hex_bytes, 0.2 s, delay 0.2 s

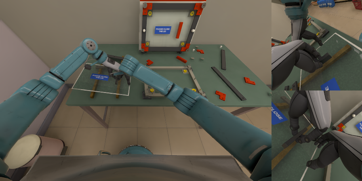R -43 443 401, -1 100 0, 1 0 100, 60, tips 15 9 125, 24 85 126, 6 84 125. L -119 429 400, -1 100 0, -100 -1 0, 5, tips 15 -37 123, 25 -56 125, 6 -57 126. Base. Head 0 55. Camera 500, 0 82 57, 100 0 0

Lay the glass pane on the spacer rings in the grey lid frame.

7F87F474F8008008006098008008008008008008008008008027F9780800800800FFF800800800800800800800800800800800800800800
